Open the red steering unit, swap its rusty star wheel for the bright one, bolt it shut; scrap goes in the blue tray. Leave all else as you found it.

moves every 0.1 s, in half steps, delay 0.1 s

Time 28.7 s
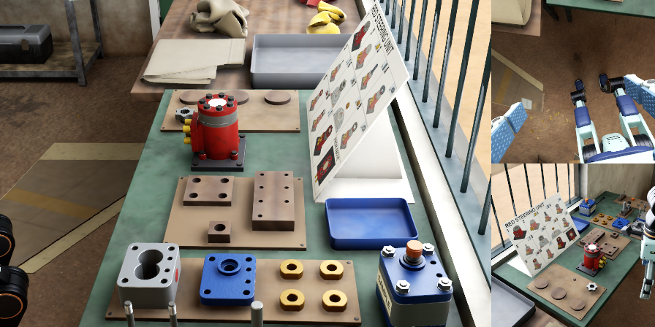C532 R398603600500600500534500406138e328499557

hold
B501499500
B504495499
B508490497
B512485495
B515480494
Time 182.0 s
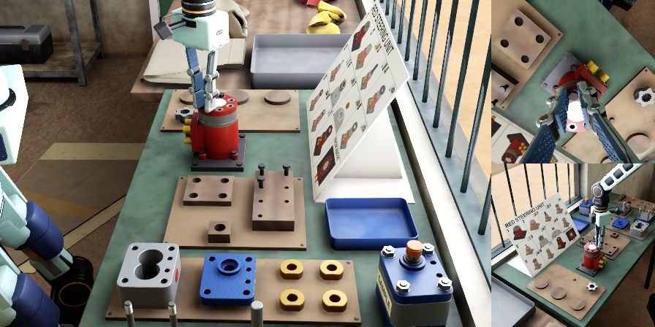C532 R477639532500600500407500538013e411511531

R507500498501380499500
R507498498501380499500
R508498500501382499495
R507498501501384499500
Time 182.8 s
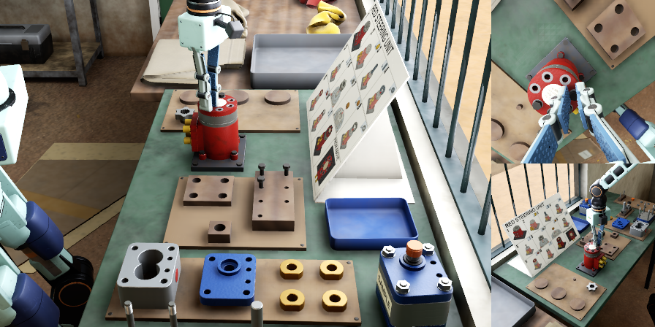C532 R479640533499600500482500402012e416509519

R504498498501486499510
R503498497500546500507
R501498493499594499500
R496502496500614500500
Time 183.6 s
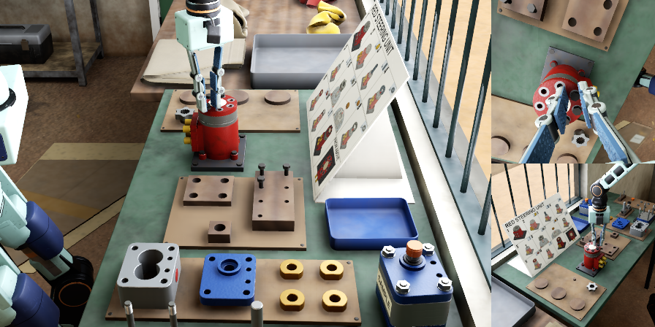C532 R478639531500600500406500466019e413510526

R493502502499618501500
R492502503500618500500
R493500502500602500489
R499500501500520500500
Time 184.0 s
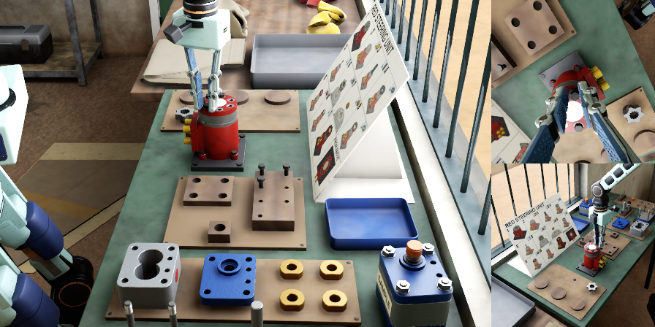C532 R477640532500600500414500551019e410511532

R504500498500432500500
R507500498500388500500
R508500500501382499500
R508500500501382499495
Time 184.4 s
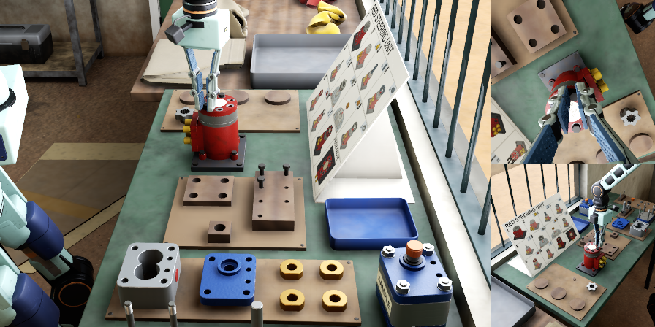C532 R477639531500600500400500494012e413510527

R509498503501380499500
R507498504501380499500
R507498504501382499500
R506498505501380499500
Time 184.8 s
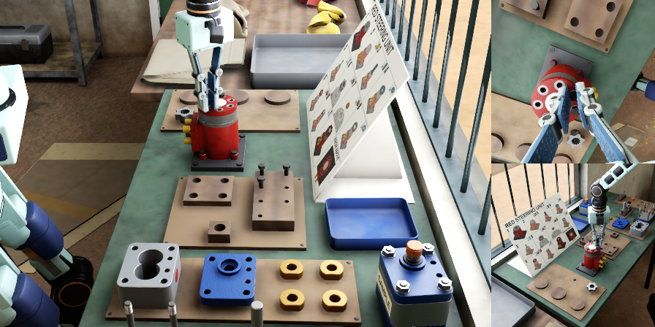C532 R479640532499600500434499425012e415510521

R504498504501390499500
R503498503501430499500
R503498500501478499500
hold
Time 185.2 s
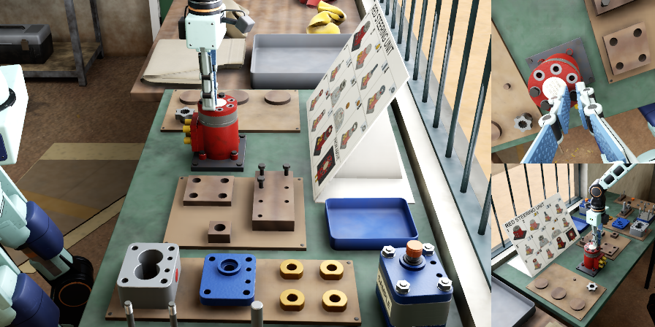C532 R479640533499600500492500400012e416509518

hold
R501498496500550500510
R500500494500600500507
R498500493500620500500
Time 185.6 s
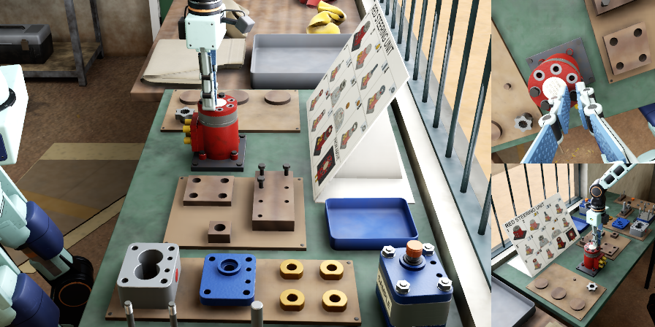C532 R479639533500600500458500409019e415509520

R494500495500620500500
R493500496500620500500
R493500499499618501500
R493502499499618501500e487504537
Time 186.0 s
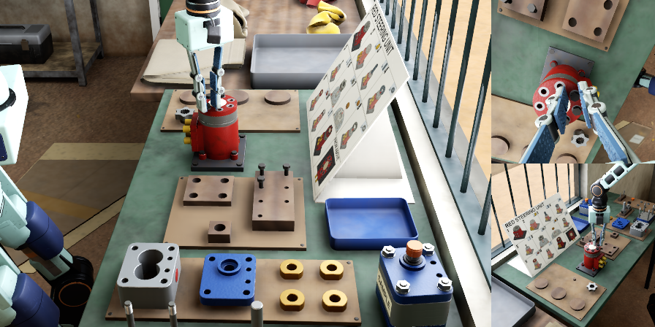C532 R478639532500600500403500476019e413510525

R493502502499620501500
R492502503499618501500
R493500502499600501489
R500500500500518500500
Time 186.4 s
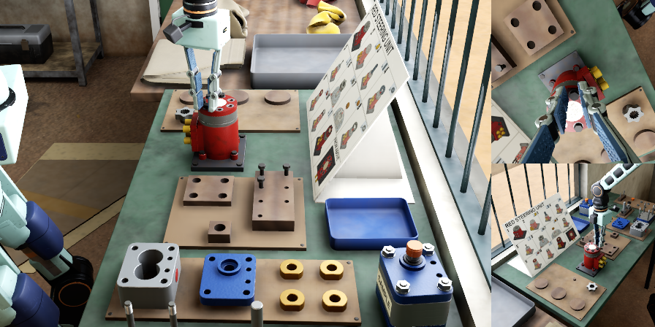C532 R477639532500600500414500551019e410511533

R506500497501430499500
R507500496501390499500
R507498498500380497500
R507498501500380497500
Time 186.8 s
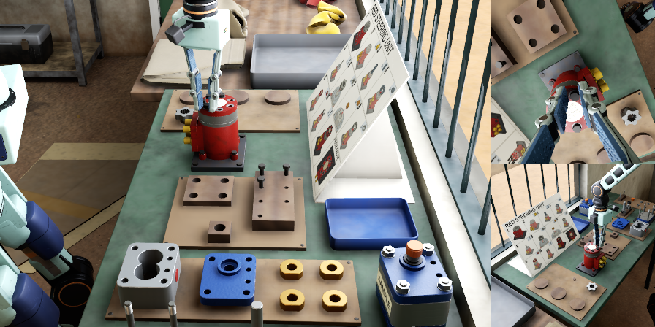C532 R477639531500600500400500505018e412510527

R507498501500382500500
R509498503500382500500
R507498504501380499500
R507498504501380499495
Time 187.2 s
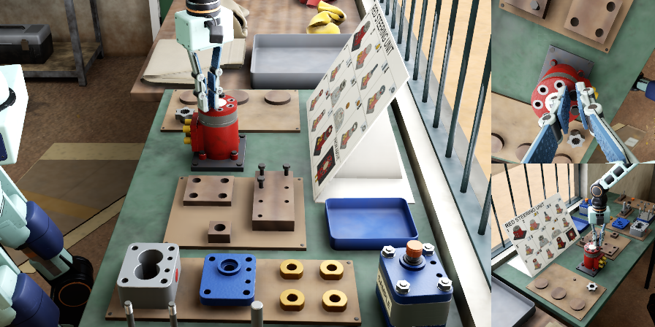C532 R479639532500600500443500418012e415509521

R504498504501392499500
R503498503501434499500
R503498500500484500510
R503500497500546500507
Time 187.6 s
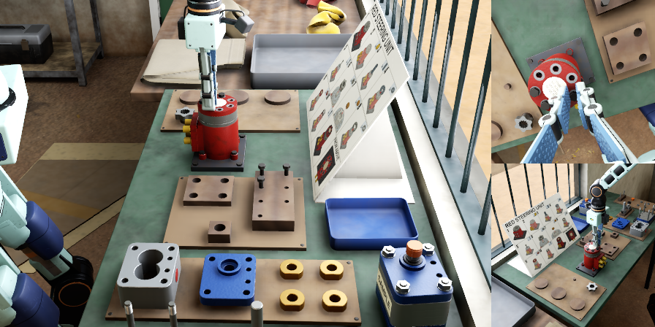C532 R479639533500600500490500400014e416509518

R497500494500594500500
R494500495500614500500
R494500495500620500500
R496502496499620501500
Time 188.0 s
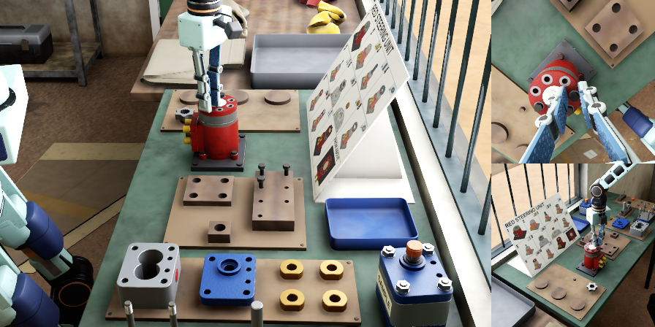C532 R478639532500600500422500437019e414509523

R494502497499618501500
R494500500500616500500
R492500500500618500500
R492500503499620501500
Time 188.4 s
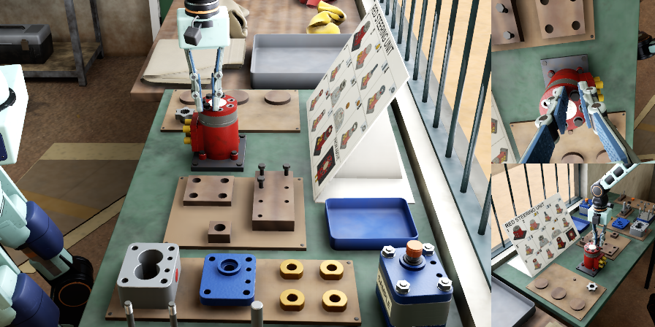C532 R478639531500600500401500510019e412510529

R493502504499602501489
R499500501500518500500
R504500496500428500500
R506498497500390500500
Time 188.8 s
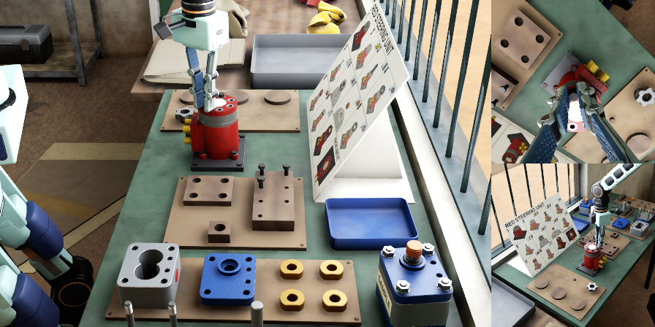C532 R477639532500600500412500547013e411510530

R508498497501380499500
R508498500501380499495
R508498500501382499500
R507498501501380499500
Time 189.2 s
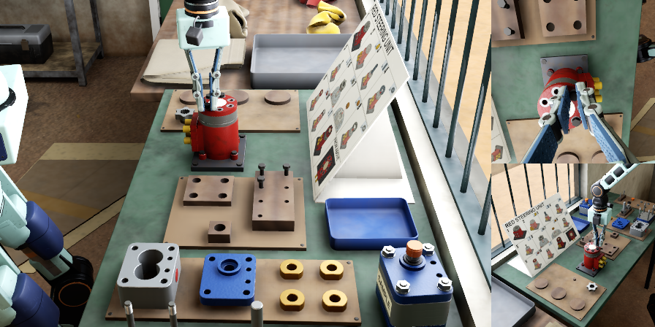C532 R478640532500600500413500450012e414509524

R509498503501382499500
R507498504501382499500
R507498504501390499500
R504498501501432499500
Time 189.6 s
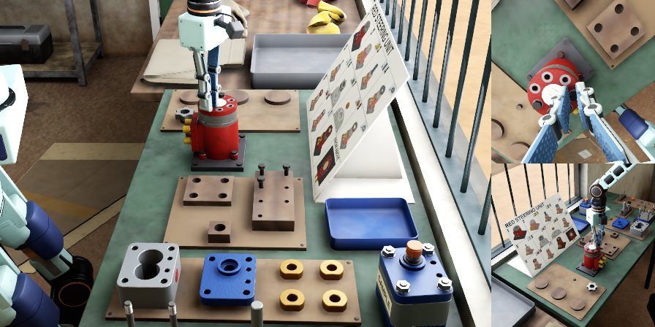C532 R479640533499600500472500404012e416509519

R504498498501482499510
R503498497501546499507
R503498494499594499500
R500498494499616499500
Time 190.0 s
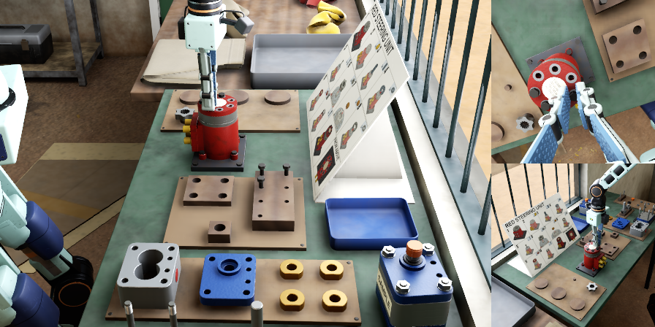C532 R479640533499600500459500409012e416509520

R498498493500622500500
R496500496500620500500
R494502497499620501500
R492500500499620501500e486506539
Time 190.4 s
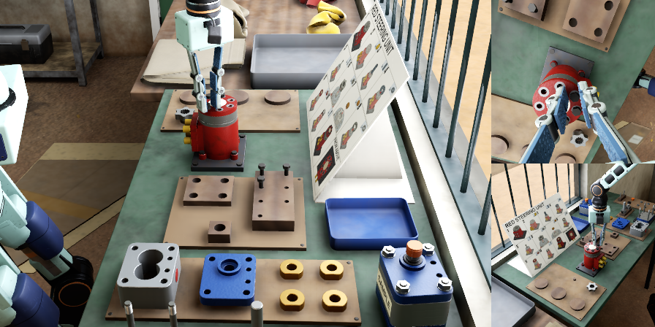C532 R478639531500600500403500478019e413509525

R492500500499616501500
R492502503499618501500
R494502503499604501489
R500500500500518500500
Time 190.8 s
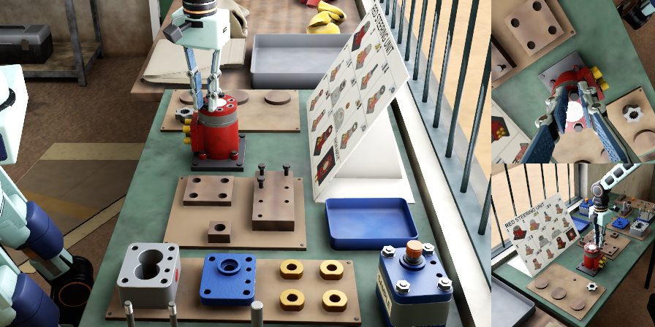C532 R477639532500600500414500551019e410511533

R504500496500428497500
R506500497501388499500
R507498498500382500500
R508498500500380500500
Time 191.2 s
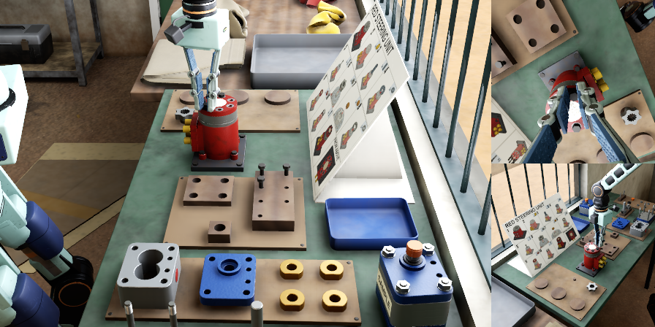C532 R477639532500600500400500505014e412510527

R508498500501382499500
R507498501501382499500
R507498504501382499500
R507498504501380499500
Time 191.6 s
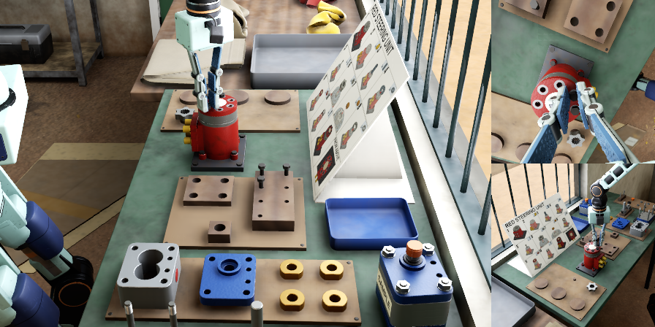C532 R478640532499600500434499425014e415509522

R504498504501390499500
R504498501501432499500
R503498500501476499500
R504498498
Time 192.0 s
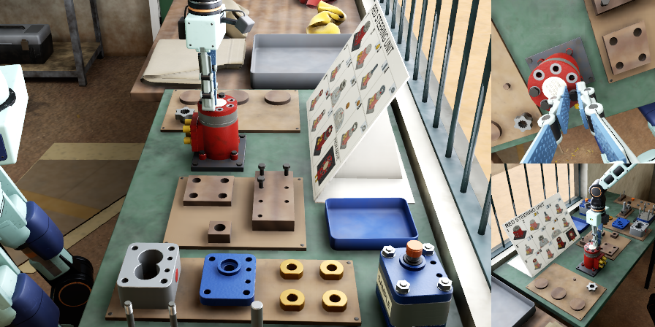C532 R479640533499600500492500400014e416509518

hold
R504498498501510499510
R503498497501550499505
R497500494500594500500
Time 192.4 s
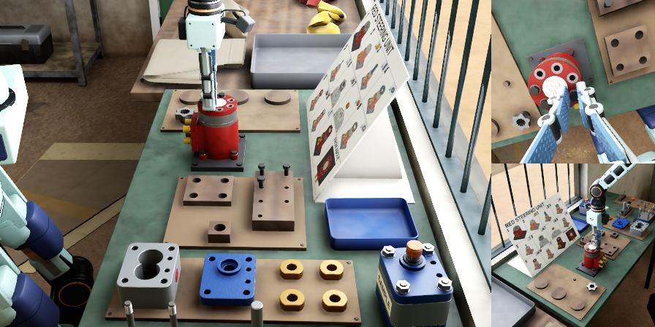C532 R479639533500600500485500401020e416509519

R494502495499616501500
R496502496499620501500
R496500496500616500500
R493500499500618500500
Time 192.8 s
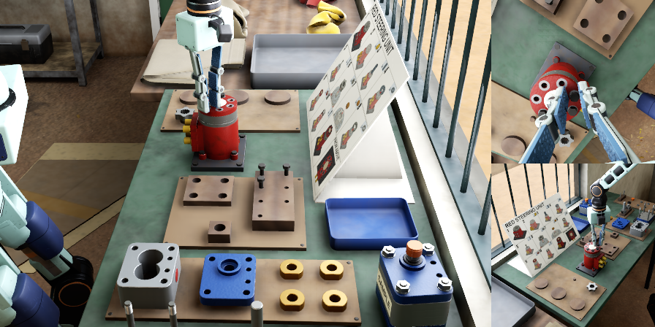C532 R479639532500600500415500447019e414509524

R492500500499616501500
R493500502499618501500
R493502502499622501500
R493502502500600500490
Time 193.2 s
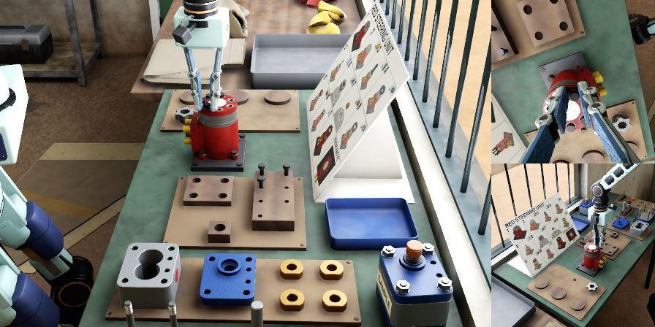C532 R477639532500600500405500532019e411510531

R499500501500520500500
R504498498500428500500
R507498498500388500500
R507498498501380499500
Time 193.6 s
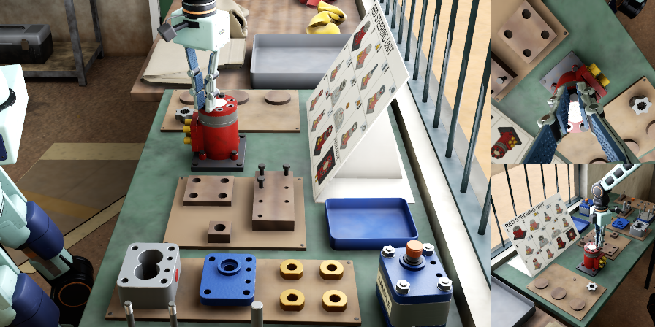C532 R477640531500600500401500516014e412510529

R508498500501380499500
R507498501501380499500
R509498503501382499500
R507498504501384499500
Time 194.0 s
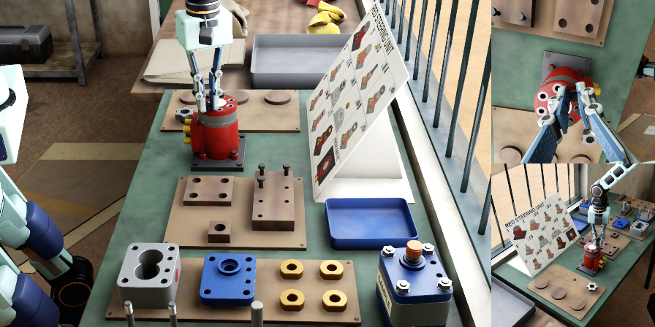C532 R478640532499600500419499442014e415510523

R506498505501380499500
R504498504501388499500
R503498503501434499500
R503498500501486499510
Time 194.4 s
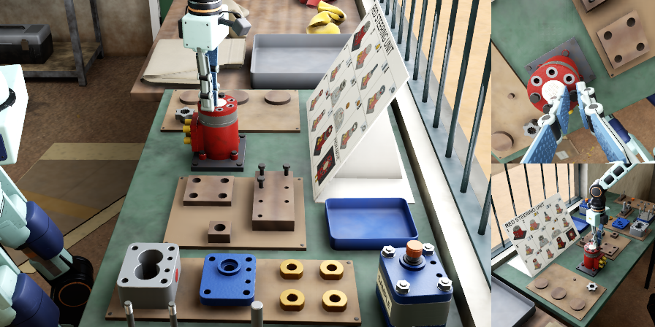C532 R479640533500600499488499401014e416509518

R501498496501546499505
R500498494500594500500
R496500496501614501500
R496502496500620500500
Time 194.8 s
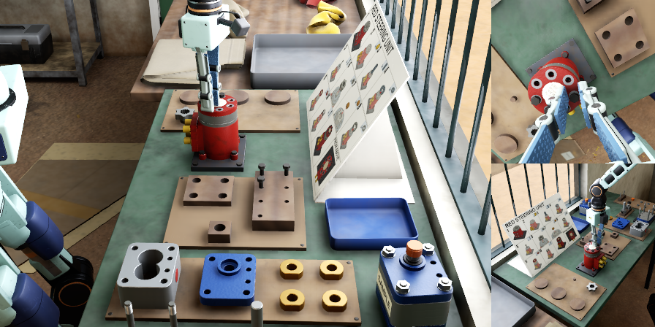C532 R479639532500600500438500421019e415509521

R493502496500618500500
R493500499499618501500
R493500499499620501500
R494500500499618501500
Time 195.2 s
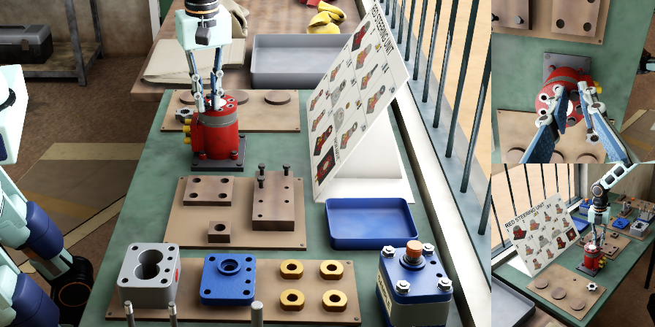C532 R478639532500600500401500488019e412510527

R493502502500618500500e486506539
R493502502500600500490
R499500501500520500500
R504498498500430500500
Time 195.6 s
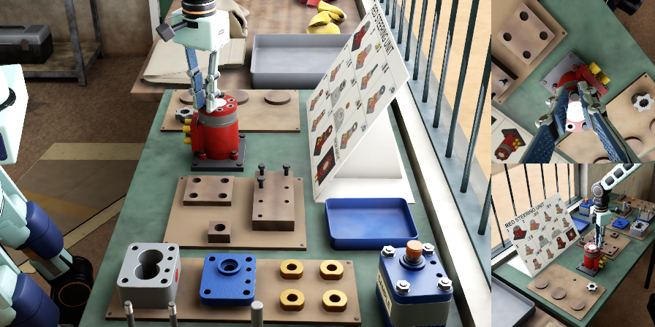C532 R476639532500600500416500555014e411511532

R507498498500388500500
R507498498501378499500
R508498500501378499500
R507498501501382499500
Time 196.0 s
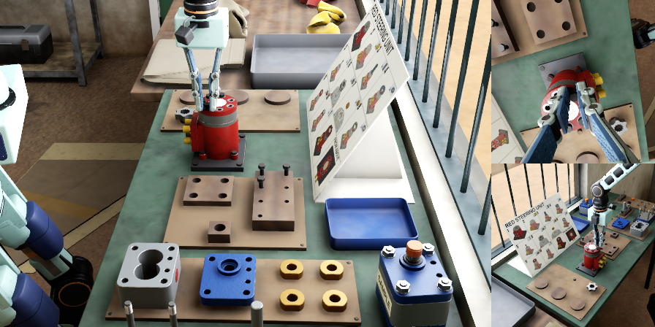C532 R478640532500600500404500470013e413510526

R509498503501384499500
R507498504501382499500
R507498504501384499500
R504498504501390499500
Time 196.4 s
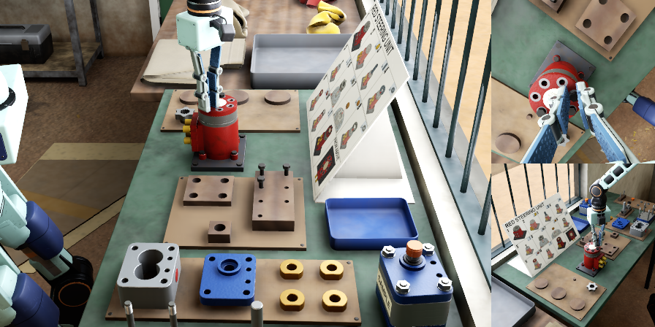C532 R479640533499600500463499407014e416509520

R504498501501434499500
R503498500501486499510
R501498496501546499505
R500498494500594500500
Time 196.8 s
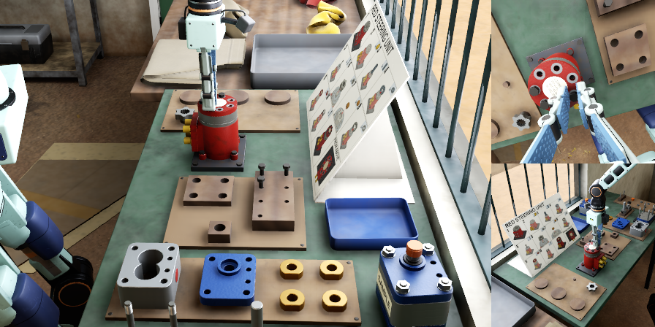C532 R479640533500600500486500401016e416509519

R497500494500616500500
R496502496500618500500
R493502496500620500500
R491500497499620501500
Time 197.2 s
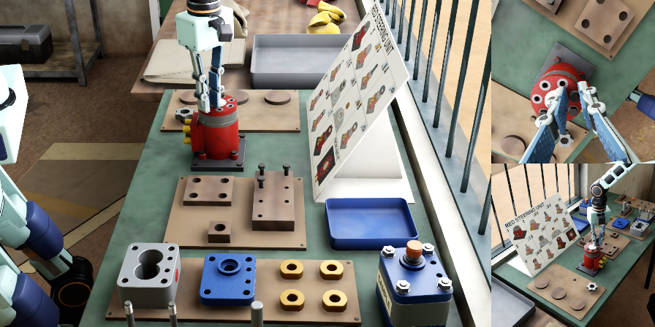C532 R478639532500600500416500446019e414509524

R493500499499618501500
R493500502499616501500
R492502503499618501500
R494502503500602500490
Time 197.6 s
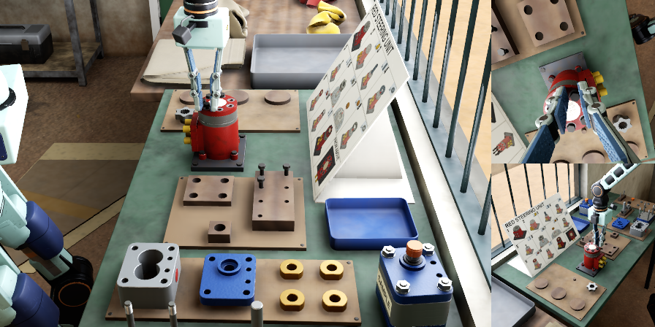C532 R477639532500600500409500542019e411510531

R500500500500520500500
R506498497500428500500
R506498497501388499500
R507498498501382499500
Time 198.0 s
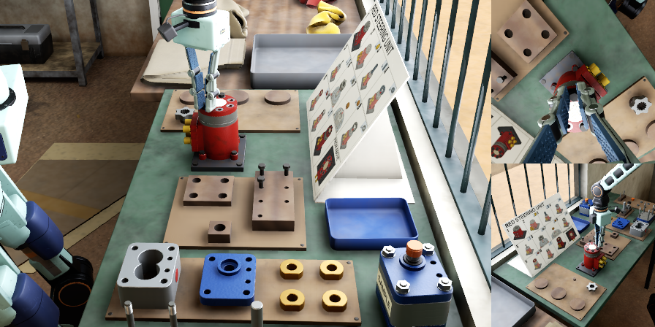C532 R477640532500600500404500526013e412510528

R508498500501382499500
R508498500501382499500
R507498501501382499500
R509498503500384497500
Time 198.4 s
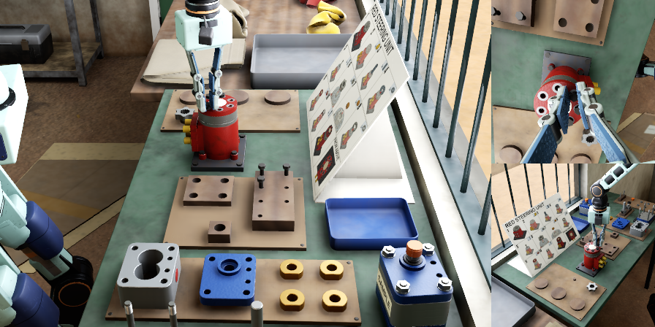C532 R478640532499600500419500442013e415509522

R507498504500380497500
R507498504501388499500
R506498503501428499500
hold
